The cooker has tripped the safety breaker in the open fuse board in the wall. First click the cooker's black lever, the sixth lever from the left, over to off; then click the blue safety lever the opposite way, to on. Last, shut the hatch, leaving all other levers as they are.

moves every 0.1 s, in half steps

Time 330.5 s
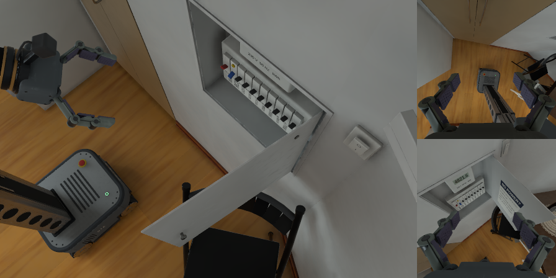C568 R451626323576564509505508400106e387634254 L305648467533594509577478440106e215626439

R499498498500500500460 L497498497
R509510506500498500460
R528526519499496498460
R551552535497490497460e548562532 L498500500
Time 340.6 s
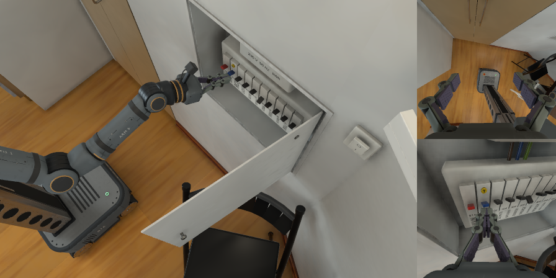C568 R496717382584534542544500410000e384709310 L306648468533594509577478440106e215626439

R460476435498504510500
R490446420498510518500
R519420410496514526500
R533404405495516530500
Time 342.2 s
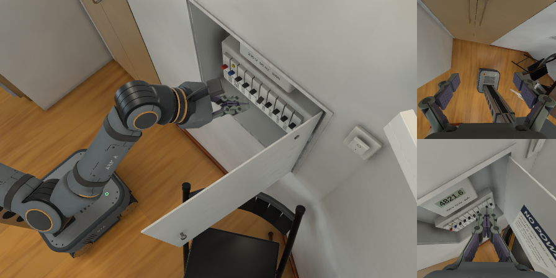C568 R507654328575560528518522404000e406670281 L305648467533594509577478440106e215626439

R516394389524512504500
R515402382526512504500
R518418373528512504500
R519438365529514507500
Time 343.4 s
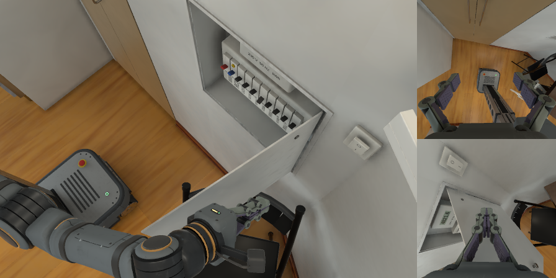C568 R512656277563563547491565425000e405652273 L305648467533594509577478440106e215626439

R460552521518486527500
R462532532513486522500
R471516526509488514500
hold
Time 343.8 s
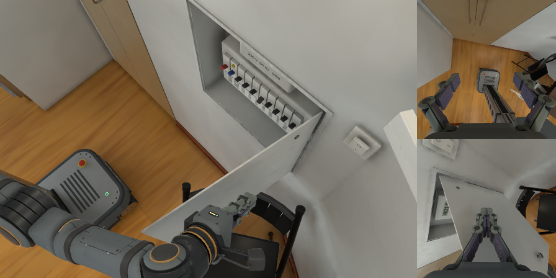C568 R508662281552565556488570429000e405652274 L305648467533594509577479440106e215626439

hold
hold
hold
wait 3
R494496501
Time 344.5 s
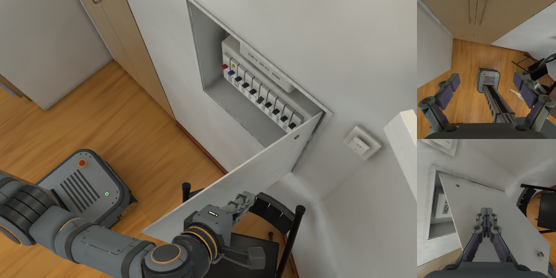C568 R507662281551565556488570430000e406651274 L305648467533594509577479440106e215626439

R493496503
R493496503
hold
hold
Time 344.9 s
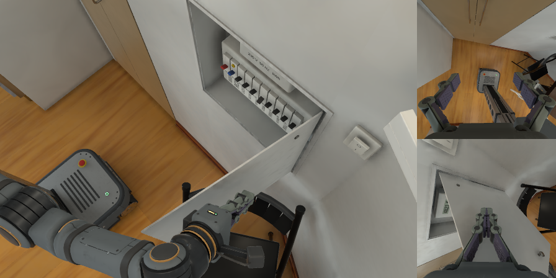C568 R507662282551565556489570430000e405652274 L305648467533594509577479440106e215626439

hold
R489498510501498502500
R486498517503494505500
R479498528504490507500
R475496537506488508500
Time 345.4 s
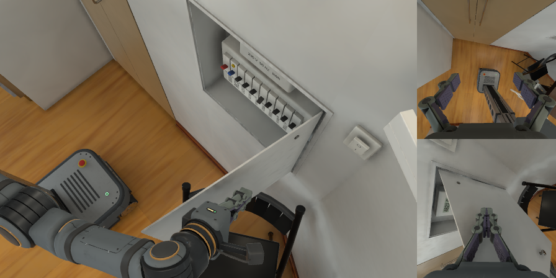C568 R506662283548565558489571430000e405652274 L305648467533594509577479440106e215626439

R471498545506484510500
R465498551508482510500
R462498557509480512500
R459496562511478515500
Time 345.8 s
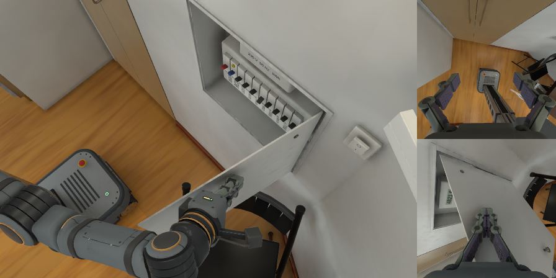C568 R502662291540565564491573432000e406653275 L305648467533594509577479440106e215626439

R457496568511476515500
R458496572509476514500
R463498578509478514500
R467498579507480514500
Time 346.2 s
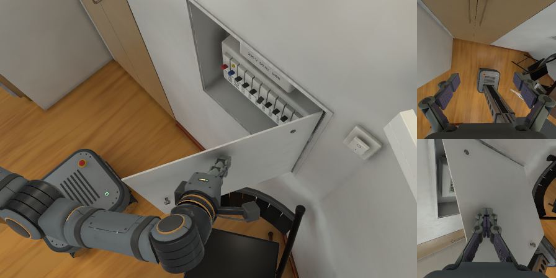C568 R496662302526565572493575435000e407654278 L305648467533594509577479440106e215626439

R471498581507482512500
R474498582508482510500
R480498586506484508500
R484498585506486508500
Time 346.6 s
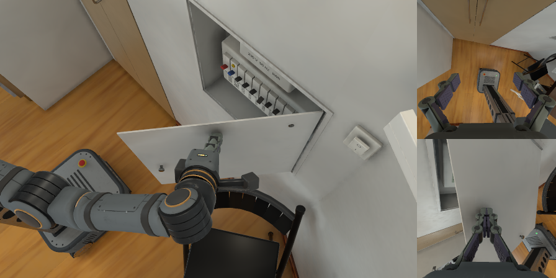C568 R493663314516563576494578437000e409656283 L305648467533594509577479440106e215626439

R490496586505490505500
R492496585505492503500
R497496583503494503500
R501496582504496501500
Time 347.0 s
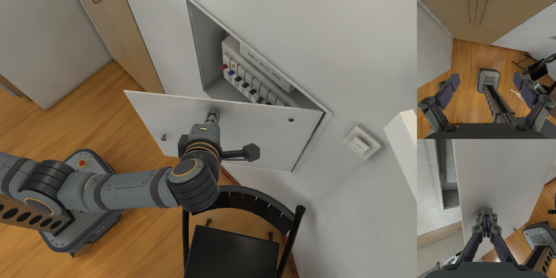C568 R492663327510561578495579439000e411658289 L305648467533594509577479440106e215626439

R507498584
R511498585503502497500
R515498584503504495500
R520496583503506495500
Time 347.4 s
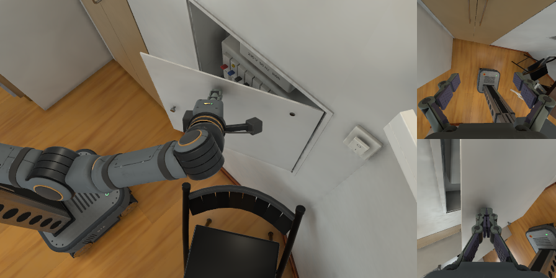C568 R494662340510560579496580440000e413658296 L305648467533594509577479440106e215626439

R523498577506508493500
R526498574506510493500
R527498568504510491500
R527496562504512493500
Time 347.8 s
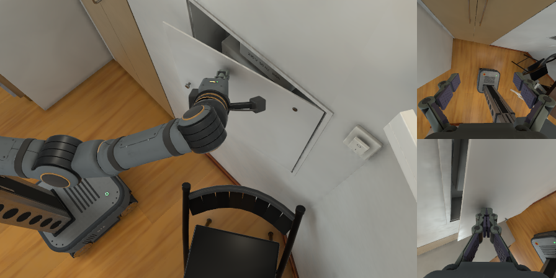C568 R499663352515558580496581442000e414659303 L305648467533594509577479440106e215626439

R526496555504512493500
R523498549504512493500
R522498536
R520498527
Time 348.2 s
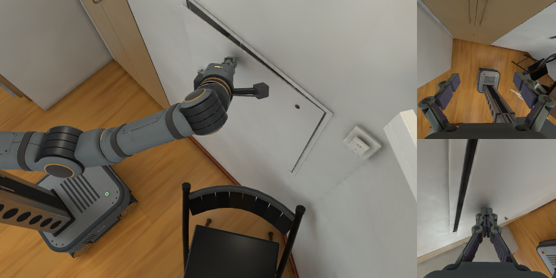C568 R503663360522556580496582443000e414659308 L305648467533594509577479440106e215626439

R517498523
R517498525
R515498522
hold
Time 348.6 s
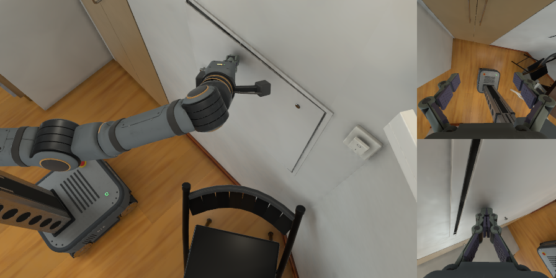C568 R504662361523556580496582444000e415654311 L304648467533594509577478440106e215626439

hold
hold
hold
hold
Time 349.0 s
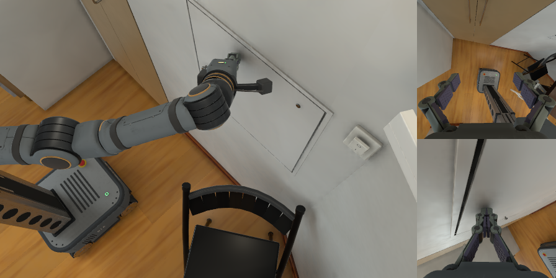C568 R504662362523556580496582444000e415654311 L304648467533594509577478440106e215626439

R498498489500500500500
R492496465500498502540
R478490435501498504540
R469486406501496506540
